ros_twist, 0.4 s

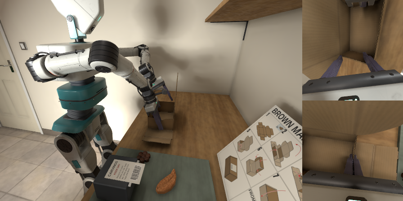R 509 -58 18, 33 0 -94, -1 -100 0, 3. L 512 143 82, 50 6 -86, -85 -16 -51, 84. Base. Camera 581 -743 493, -17 90 -41, 98 18 -1

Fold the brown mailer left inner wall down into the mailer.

right_twist: {linear: {x: 0.000, y: 0.000, z: 0.000}, angular: {x: 0.00, y: 0.00, z: 0.00}}
right_gripper: {position: 0.000}
left_twist: {linear: {x: 0.000, y: 0.033, z: 0.001}, angular: {x: 0.00, y: 0.00, z: 0.00}}
left_gripper: {position: 0.083}
cmd_vel: {linear: {x: 0.000, y: 0.000}, angular: {z: 0.000}}
